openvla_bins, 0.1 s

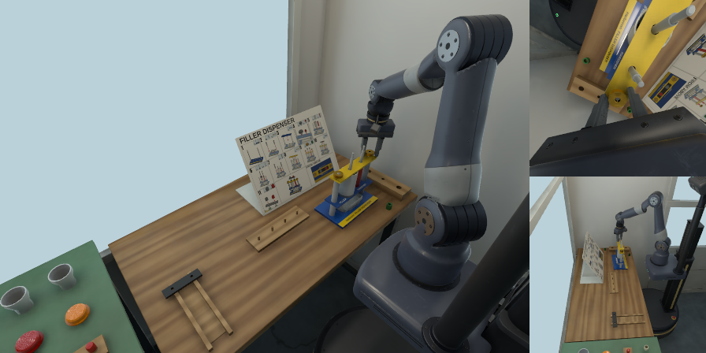R 371 -85 1025, 3 79 61, -100 -2 9, 36. Base. Camera 778, -3 -79 -62

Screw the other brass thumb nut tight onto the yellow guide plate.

128 128 128 128 128 128 60 128 128 128
